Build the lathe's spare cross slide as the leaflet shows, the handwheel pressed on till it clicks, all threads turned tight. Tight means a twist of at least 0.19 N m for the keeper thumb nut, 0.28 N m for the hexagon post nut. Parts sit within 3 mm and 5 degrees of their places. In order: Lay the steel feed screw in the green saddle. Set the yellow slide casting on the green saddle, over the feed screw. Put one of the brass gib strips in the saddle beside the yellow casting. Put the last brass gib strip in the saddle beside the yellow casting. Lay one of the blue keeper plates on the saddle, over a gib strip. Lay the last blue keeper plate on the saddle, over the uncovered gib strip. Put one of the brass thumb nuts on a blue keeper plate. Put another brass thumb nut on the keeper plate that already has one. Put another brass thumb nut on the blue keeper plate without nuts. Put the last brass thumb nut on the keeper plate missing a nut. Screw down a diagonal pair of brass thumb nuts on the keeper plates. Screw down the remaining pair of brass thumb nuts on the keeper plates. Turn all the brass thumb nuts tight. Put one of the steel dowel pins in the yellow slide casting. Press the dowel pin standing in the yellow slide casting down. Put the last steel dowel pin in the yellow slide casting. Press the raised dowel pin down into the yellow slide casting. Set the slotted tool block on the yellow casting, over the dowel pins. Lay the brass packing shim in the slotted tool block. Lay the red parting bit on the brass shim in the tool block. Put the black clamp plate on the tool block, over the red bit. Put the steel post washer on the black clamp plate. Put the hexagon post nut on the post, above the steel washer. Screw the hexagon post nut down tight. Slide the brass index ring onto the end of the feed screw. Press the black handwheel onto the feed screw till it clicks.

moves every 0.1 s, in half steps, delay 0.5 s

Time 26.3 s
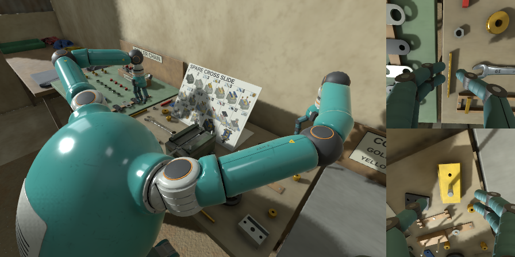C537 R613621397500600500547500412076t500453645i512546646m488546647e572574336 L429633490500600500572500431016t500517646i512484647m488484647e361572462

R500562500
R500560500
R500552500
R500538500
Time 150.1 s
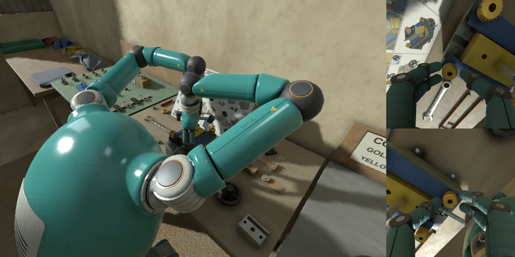C537 R497621390500600500500500400028t500477646i512522646m488522647e558553349 L501621431500600499480500402028t500524646i512478647m488478647e439568472

R500500500498396501500e507526510 L500500500500398500500
R500500500500396500500 L500500500501396502500e497474490
R500500500500396500500 L500500500501396502500
R500500500500394500500 L500498500500396500500
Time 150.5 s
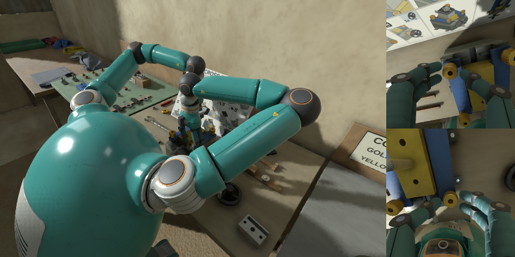C537 R497621390501600500572500431028t500477646i512522646m488522647e560558351 L501620431501600499556499417028t500524646i512478647m488478647e438564471

R501500502500396500500e501524512 L500500503500394500500
R500500500498396501500 L500500503500394500500
R500500500498396501500 L500498500498396501500e499478488
R500500500500394500500 L500500500498396501500
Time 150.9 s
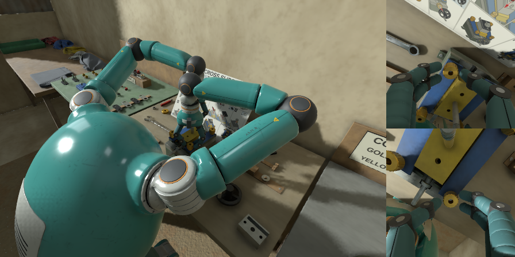C537 R497621390500600500600500492028t500477646i512522646m488522647e562564353 L501621431500600499596499472028t500524646i512478647m488478647e437560469

R500500500500394500500e499526513 L500500500501396502500
R500502500500396500500 L500500500501396502500
R500502500500396500500e500518507 L500502500500396500500e498476487
R500504500500398500500e499496498 L500504500500396500500
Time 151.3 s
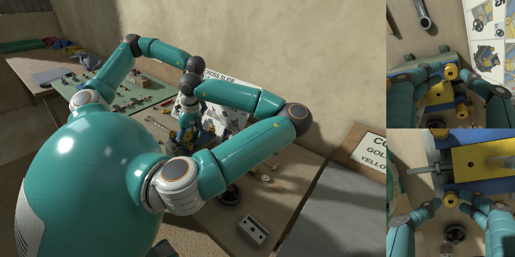C537 R497621390500600500575500566028t500477646i512522646m488522647e563571356 L501621431501600500587499549028t500524646i512478647m488478647e436556468

R500504500500396500500 L500504500500396500500
R500504500499416498500 L500504500500416500500
R501502502499456498500 L501502502500456500500
hold
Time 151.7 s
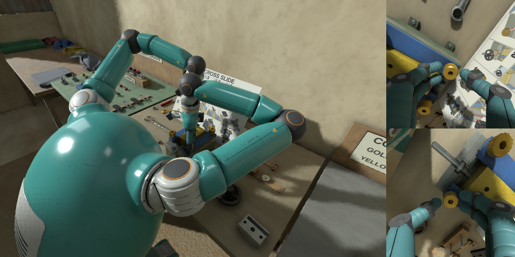C537 R497621390500600500495500600028t500477646i512522646m488522647e563577358 L501621431500600500516500599028t500524646i512478647m488478647e436551465

R500500500
hold
R499502498t500505500i500495500m500495500 Lt500493500i500506500m500506500
R499506498 L499504498
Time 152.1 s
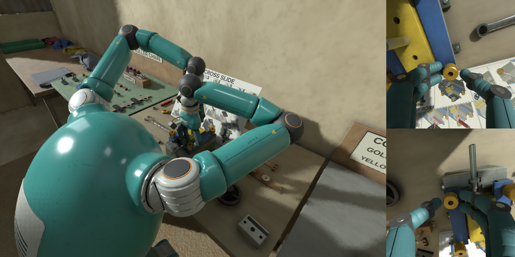C537 R497622390501600500434500575028t500477646i512522646m488522647e563580359 L501622431501600500451501587028t500524646i512478647m488478647e436547463

R498506501500500503500t500505500m500495500 Lt500493500i500506500m500506500
R498504501t500501500i500495500m500495500 Lt500499499i500506499m500506499
Ri500495500m500495500 L500502497t500499499i500506500m500503500
Ri500495500m500495500 Lt500483493i500510496m500511496
R500500500500520500500i500498500m500500499e503488493 L500502500500520500500t500467483i500520490m500521490
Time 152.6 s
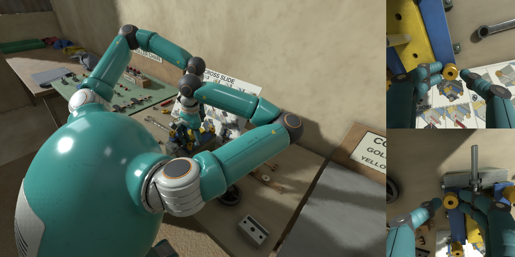C537 R497622390501600500433500574026t500477646i512521646m488521647e563580360 L501622431501600500450501587026t500522646i512479647m488479647e436546462

R502500499500560500500t500516494i500490496m500489496 L500500500500558500500t500457472i500529483m500530483
R500500497500590500500t500531484i500480490m500478489 L500500497500586500500
R499500498500600500500t500540473i500470482m500468482e500472490 L499500496500598500500t500460473i500530483e503518510
R500500500500602500500t500539474i500470483 L499498496500600500500t500461474
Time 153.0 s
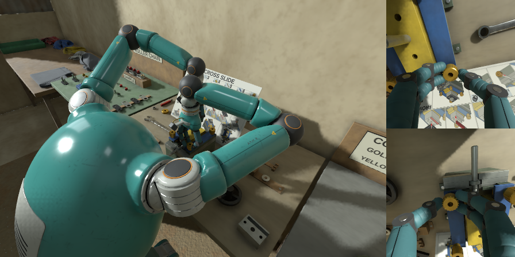C537 R497623390500600500433500574018t500480646i512515647m488515647e563581359 L501622431501600500450501587018t500520646i512485647m488485647e436547462

R498498501500604500500t500538476 L499498496500600500500
R498498501500604500500e496470491 L499498496498600501500
R500498500500602500500 L498500497499600498500
R499498498500602500500 L496500495499600498500
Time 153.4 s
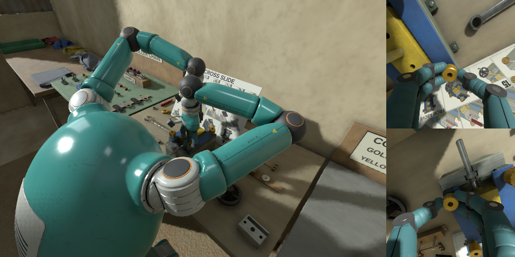C537 R497623390500600500459500591015t500481645i512513646m488514647e564578358 L501622431501600500477500597013t500516645i512486646m488487646e436549464

R499498498498602501500e496472491 L498498497500600500500e500518507
R500498500498604501500 L498498497500600500500
R499498498499604498500 L498498497500600500500
R499498498499584498500 L498498497500582500500e501510504
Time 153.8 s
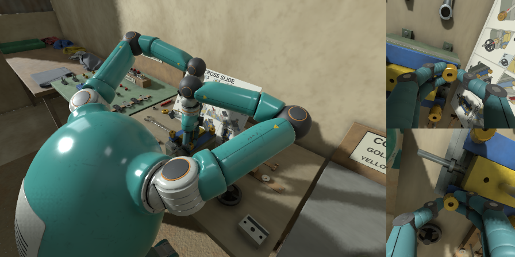C537 R497623390500600500544500590013t500483645i512513646m488513646e563572356 L501622431500600500557500582012t500516645i512486646m488487646e437554467

R499498498500542500500 L496498498500542500500
hold
hold
L496498498500504500500
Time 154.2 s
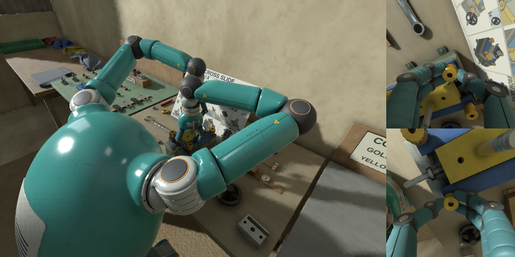C537 R497623390499600500594501533013t500483645i512513646m488513646e563566353 L501622431501600500598500522012t500516645i512486646m488487646e437558469

L496498498500518500500
L498498497500534500500
L498498497500544500500
L497498500500546500500
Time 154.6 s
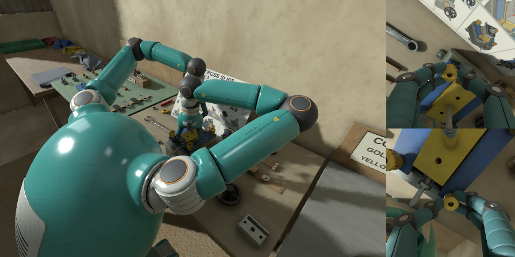C537 R497623390500600500600500495013t500483645i512513646m488513646e562564353 L501622431500600500599500485012t500516645i512486646m488487646e438560469

L497498500499546498500
L497500500499546498500
L499500498500546500500
L499498498500546500500e503504500
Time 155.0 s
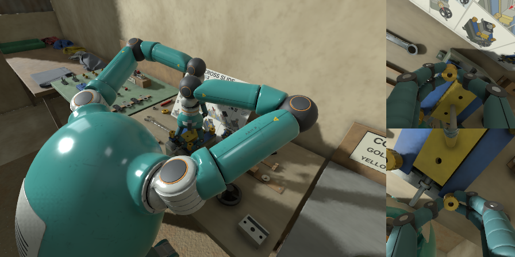C537 R497623390500600500600500495013t500483645i512513646m488513646e562564353 L501622431500600500596500472012t500516645i512486646m488487646e438561469

L499498498500546500500
L499498498500544500500
L500498500500536500500i500532482m500528485
R500500500 L500500500500494500500
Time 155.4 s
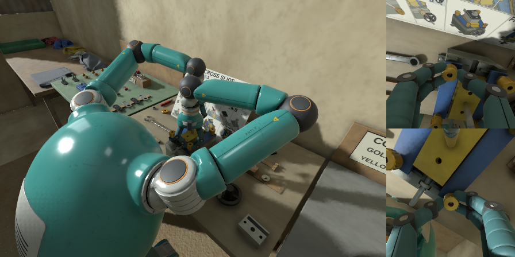C537 R497623390500600500600500495013t500483645i512513646m488513646e562564353 L501622431501600499584499445012t500516645i512486646m488487646e438563471

L500500500500480500500
hold
hold
hold
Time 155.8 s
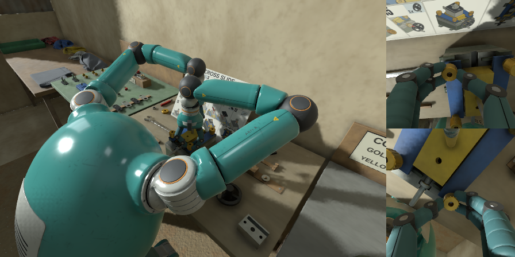C537 R497623390500600500600500495013t500483645i512513646m488513646e562564353 L501622431500600500557500418012t500516645i512485646m488487646e439564471

R500500500500504500500i500469482
R500500500500520500500
R500500500500536500500
R499500498500542500500
R499500498500544500500
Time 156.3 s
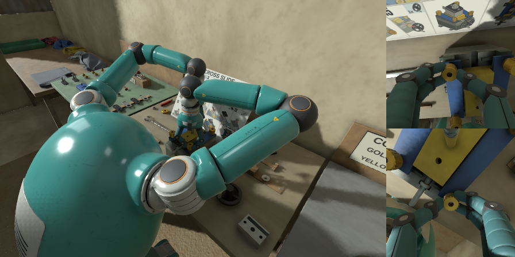C537 R497623390500600500600500495013t500483645i512513646m488513646e562564353 L501622431500600500560500420012t500516645i512485646m488487646e439565471

R500500500500544500500
R499500498500544500500
R499500498500544500500e495484494
R499500498500544500500
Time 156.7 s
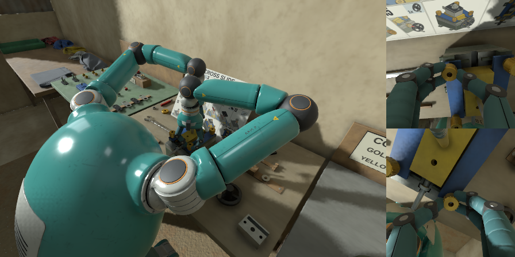C537 R497623390500600500598500481013t500483645i512513646m488513646e562563352 L501622431500600500560500420012t500516645i512485646m488487646e439565471

R499500498500546500500
R499500498500544500500
R499500498500544500500
R499500498500544500500 Lt500462475i500533481
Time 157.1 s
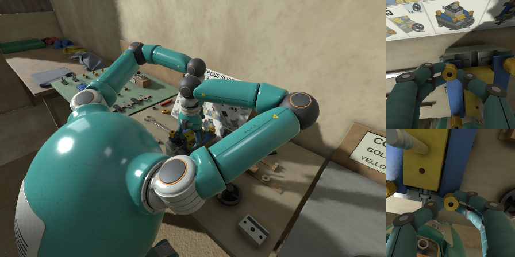C537 R497623390500600500586500449013t500483644i512513646m488513646e561561352 L501622431500600500560500420012t500516645i512485646m488487646e439565471

R499500498500534500500
R499500498498520501500
R500500500500500500500
hold
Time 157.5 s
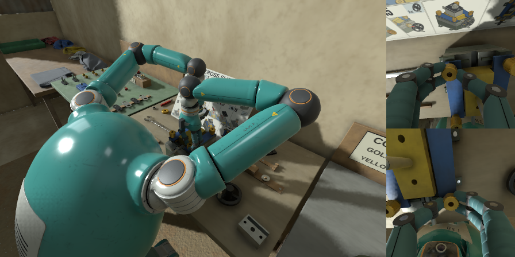C537 R497623390500600501564500424013t500483644i512513646m488513646e560558351 L501622431500600500560500420012t500516645i512485646m488487646e439565471

hold
hold
hold
Rt500535479i500470483m500471485 Lt500464477i500532482m500527486
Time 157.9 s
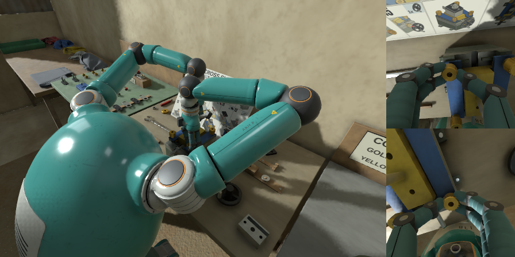C537 R497623391500600500544500410013t500483644i512513646m488513646e560557350 L501622431500600500560500420012t500516645i512485646m488487646e439565471

R500496500t500518492i500485493m500485494 L500496500t500481491i500516493m500513494
R500492500t500499500i500500501m500500501 L500492500t500501500i500500501m500500501
Rt500499500i500501500m500501500 Lt500502500i500499500m500498500
Rt500498500i500503500m500502500 Lt500502500i500498500m500498500
Rt500498499i500503499m500503499 Lt500502499i500497499m500497499
Rt500497499i500503499m500503499 Lt500504499i500496499m500495499
Lt500504500i500496500m500494500
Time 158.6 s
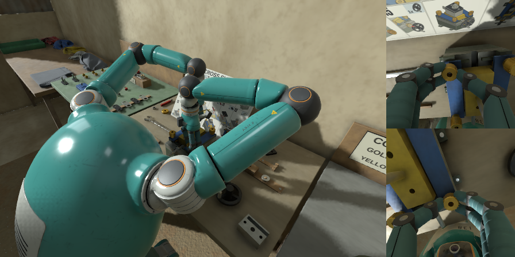C537 R497623391500600500547500412013t500483645i512513646m488513646e560557351 L501622431500600500560500420013t500516645i512485646m488487646e439565471

Rt500501500
R500496500500498500500t500498501i500506500m500506500 L499496498500498500500t500504501i500496501m500495501
R504470499500492500500t500497501 L498470497500490500500i500497500
R512448499500480500500i500505501 L493448493500476500500m500498500
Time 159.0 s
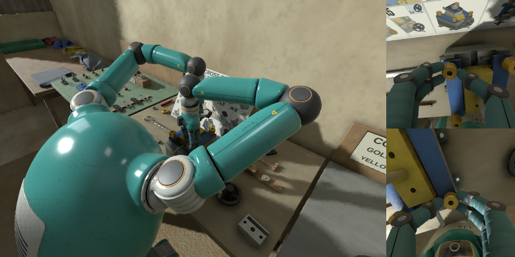C537 R497622390500600501547500412020t500480645i512517647m488516647e560557350 L501621431500600500560500420019t500519645i512481647m488483646e439564471

R525460497500452500500 L484460485500448500500
R539484499500424500500e520520473 L479484478501422502500
R544496503498412501500e522530476 L477496475501410502500
R541498505500410500500m500501501e520534483 L474498474500408500500
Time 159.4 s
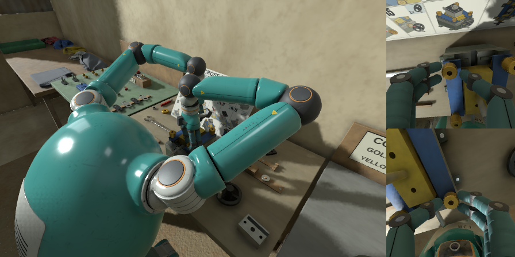C537 R497622391500600501547500412024t500478645i512520646m488519646e560557350 L501621431500600500560500420028t500523645i512478647m488478646e439564471

R537500507499410498500e516532488 L474500474500408500500e485468489
R534500510499408498500e513526493 L474498474500406500500e485466486
R532500514500408500500e510526497 L475498476500406500500e486470488
R529498516500408500500e508528501 L475498476500406500500e486470488
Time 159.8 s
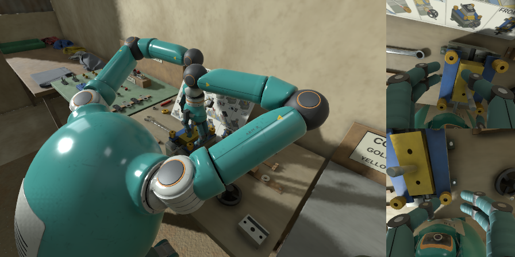C537 R503614390500600501575500433032t500475645i512524647m488524646e562557345 L498613427500600500585500448032t500526645i512475647m488476646e437558469

R525500521500410500500e506526508 L475498476500408500500e487470485
R522500524500408500500e504524512 L474500474498406501500e487468482
R519498526500410500500e502522516 L475500476498406501500
R517498530500410500500e500522520 L474498474500406500500e493484490
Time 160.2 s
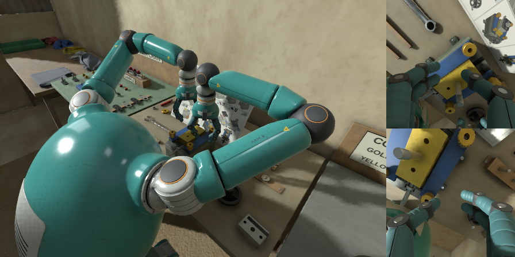C537 R511614392500600500600500496032t500475645i512525647m488525647e566564342 L492613421501600500599499516033t500526645i512475647m488476646e433551466

R513500532500408500500e496506518 L474500474500408500500e500500500
R511500536500408500500e491496519 L475502476498408501500e499498498
R508500539500410500500e491506529 L475510476498410501500
R504502539502412499500e492516533 L479518478500418500500
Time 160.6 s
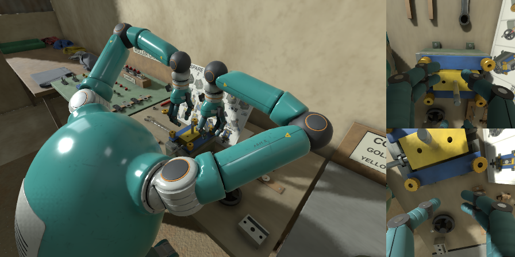C537 R517614396500600500579500561032t500475645i512525647m488525647e568570343 L487613416501600500565500576033t500526645i512475647m488476646e430544463

R500510542502414499500e491520536 L485536486500448500500
R499520540500422500500e490524534 L494548495498480501500e506504501
R500536527500450500500 L500532500498494501500e515510504
R500546510500480500500
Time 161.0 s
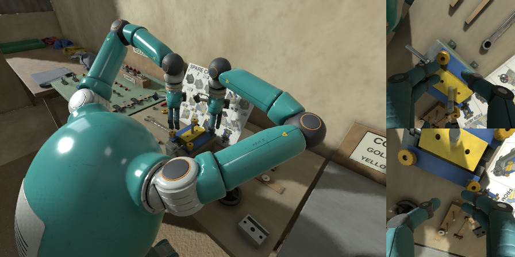C537 R520614403500600500522500598032t500475645i512525647m488525647e567572348 L481613410501600500499500600033t500526645i512475647m488476646e429542462

R498530501
R499514498500498500500 L499502498
R500500500
hold
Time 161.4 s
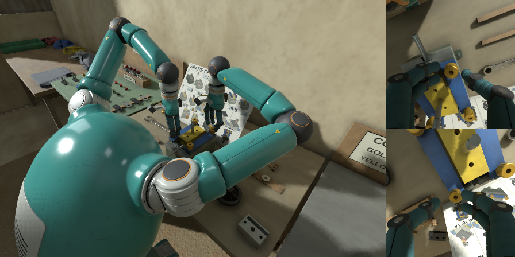C537 R521616412500600500460500592032t500475645i512525647m488525647e565577355 L478620407501600500460501592033t500526645i512475647m488476646e430540459

hold
hold
R500500500500502500500t500504501i500494500m500494500 L500500503t500495500i500505500m500505500
R501500502 L501500504500502500500
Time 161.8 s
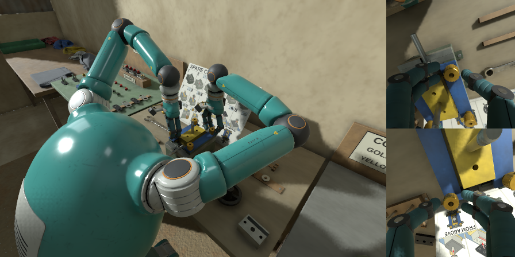C537 R521622414500600500451500587032t500475645i512525647m488525647e565580356 L478622407500600500459501591033t500526645i512475647m488476646e431541460

Rt500505500i500494500m500494500 L502502503502502499500t500495500i500505500
R500500500502498499500t500506500i500494500m500494500 L501500502502500499500t500495500i500505500m500505500
Rt500506500i500494500m500494500 L500500500t500495500i500505500m500505500
R500498500500508500500t500501500i500494500m500494500 L500500500500506500500t500495500i500505500
R498500501501546502500i500499499m500494499 L500500500500542500500t500501500i500505500m500505500
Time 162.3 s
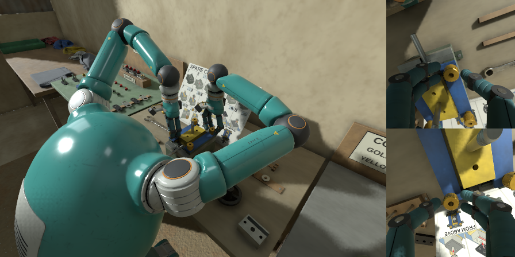C537 R521622414500600500452500588028t500477646i512522647m488522647e565580356 L478622407500600500459501591028t500523645i512477647m488478646e431541460

R500500500501588502500t500508497i500495498m500495498 L500500497500582500500t500498499i500501500m500501500
R500500500500606500500t500516494i500492496m500492496 L499500498500600500500t500492497i500505498m500504498
R500500500500610500500t500518493i500490496m500490495 L500502500500602500500t500484494i500509496m500507497e508524514
R500498500500610500500 L500500500500602500500t500481492i500512495m500510496
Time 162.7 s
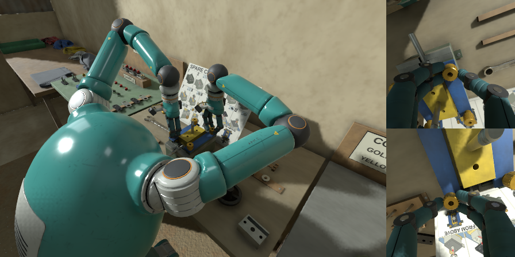C537 R521622414501600501452500588018t500481646i512516647m488516647e565580356 L478622407501600500460500592018t500519646i512483647m488483646e431541460

R500498500501610502500t500517493i500489496m500488495 L499500498501602502500t500483493
R501498502501608502500t500518493i500488496e499482496 L500500497500602500500t500483493m500511496
R500498500500608500500 L499500498500602500500
R500498500500610500500i500489496 L499500498500604500500e509522509
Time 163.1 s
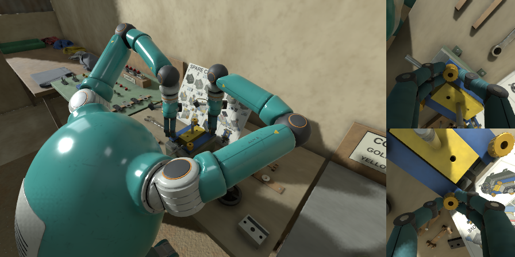C537 R521622414501600501514499599016t500482646i512514646m488514647e565579355 L478622407501600500519500598016t500519646i512484647m488485646e432545463

R501498502500610500500 L499500498500604500500
R501498502500610500500 L498498497500602500500
R500498500500612500500e497476492 L499500498500602500500
R502498499500610500500 L499500498500602500500
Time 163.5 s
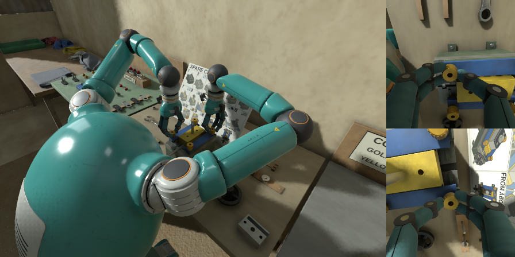C537 R521622414500600501576499565015t500482646i512514646m488514646e565575354 L479622407501600500577499564015t500517645i512485646m488485646e434551466

R502498499500610500500 L499498498500604500500e509522506
R502498499500610500500 L497498500500604500500
R502498499500610500500 L499500498500602500500
R502498499500608500500 L499500498500602500500
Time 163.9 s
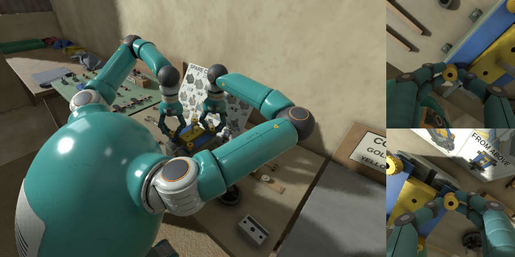C537 R521622414500600501599500487015t500483646i512514647m488514646e564572354 L479622407501600500600499491015t500517645i512485646m488486646e437557468

R500498497500608500500e494478495 L497498500500602500500e510522503
R500498497500612500500 L499498498500604500500
R499498498500610500500 L499498498500602500500
R499498498500608500500 L500498500500602500500e510524503
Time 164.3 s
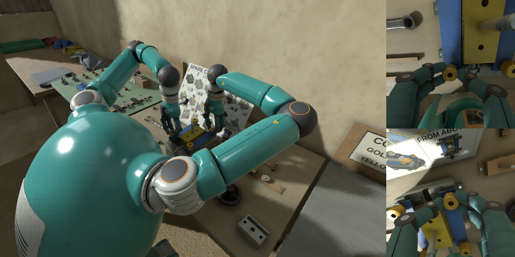C537 R521622414500600501547501412015t500482646i512514647m488514646e564568353 L478622407501600500557499418015t500517645i512485646m488486646e439563470

R499498498500610500500 L500498500500604500500
R499498498500610500500e493476493 L500498500500602500500
R499498498500610503500 L500498500500602500500
R499498498501610502500 L500498497499602498500e512526499
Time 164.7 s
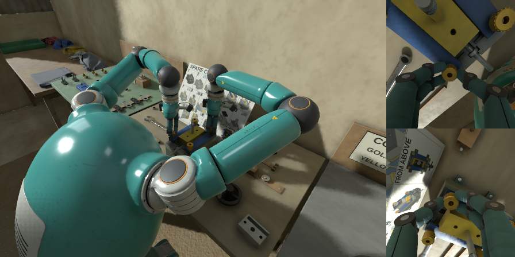C537 R521622414500600501467501406015t500482646i512514647m488514646e563564352 L478622407501600500482500402014t500517645i512485646m488485646e441569471

R499498498500608500500 L500498497499602498500
R497498500500608500500e487474499 L502498499500602500500e504500499
R497498500500602500500 L500498497500602500500e500492497
R497498500500562500500 L502498496500602500500
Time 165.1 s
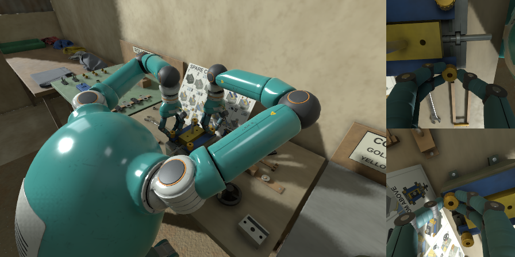C537 R521622414501600501408501461015t500482646i512514647m488514646e561560351 L478622407501600501418501443014t500517645i512485646m488485646e444575472

R497498500500522500500 L502498496498594501500e512524499
L502498496498560501500
L502498496499522498500
hold
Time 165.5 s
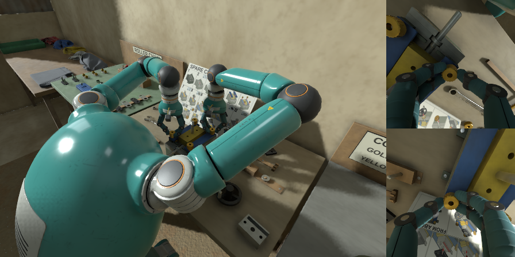C537 R521622414501600501406500533015t500483646i512514647m488514646e559555350 L478622408501600501400501507014t500517645i512485646m488485646e445579472

hold
R500500500500500500500 L500500500500500500500
hold
hold
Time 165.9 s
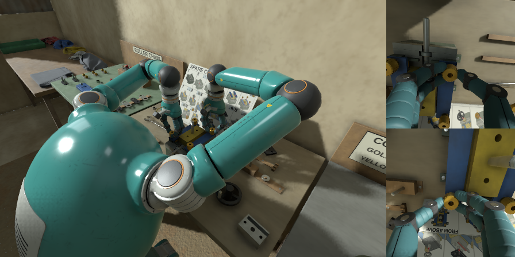C537 R521622414501600501419500558015t500482646i512514647m488514646e558553350 L478622408500600501425500566014t500517646i512486646m488486646e447583472

hold
Rt500515493i500490496m500490496 Lt500486494i500509497m500509497
Rt500506498i500496499m500496499 Lt500494498i500504499m500504499
Rt500499500i500501500m500501500 Lt500501500i500499500m500499500
Rt500498500i500502500m500502500 Lt500502500i500498500m500498500
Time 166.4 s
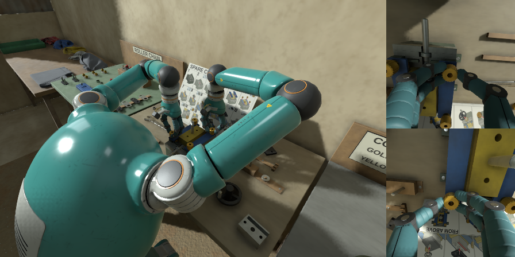C537 R521622414501600501419500559015t500483646i512514647m488514646e558553350 L478622408501600501426500567014t500517646i512486646m488486646e446583472

Rt500497500i500503500m500503500 Lt500503500i500497500m500497500
Rt500497500i500504500m500504500 Lt500503500i500496500m500496500
Rt500496500i500506500m500505500 Lt500504500i500495500m500495500
Ri500504500 Lt500502500
Rt500499499
hold
R500500500500496500500 L500500500500496500500
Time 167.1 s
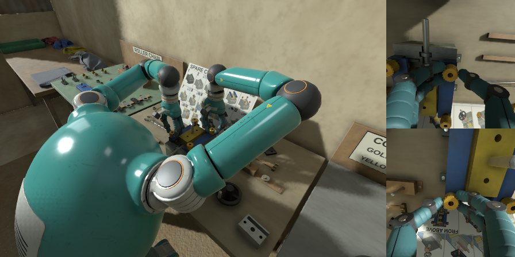C537 R521622414501600501419500558021t500479646i512517647m488517647e558553350 L478622408501600501426500567021t500521646i512483646m488483646e446583472

R499496498501462502500 L500496497500462500500
R499492498501420502500 L500492497500422500500
R500492500500396500500 L500492497500400500500
R500498500499394498500 L500496500500396500500e487466499
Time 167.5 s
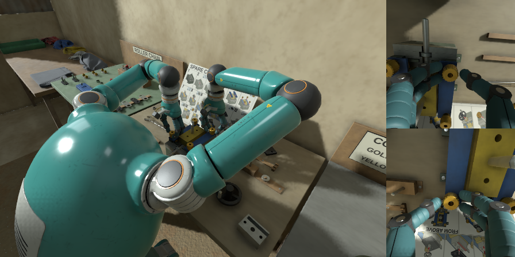C537 R521622414501600501419500558028t500476646i512522647m488522647e558553350 L478622408501600501426500567027t500523646i512479647m488479646e446583472

R500500500500394500500 L500500500500396500500
R498500501500392500500e505514504 L500500500500396500500e487468499
R500500500500392500500 L500500500500396500500
R500500500500394500500 L500500500500396500500
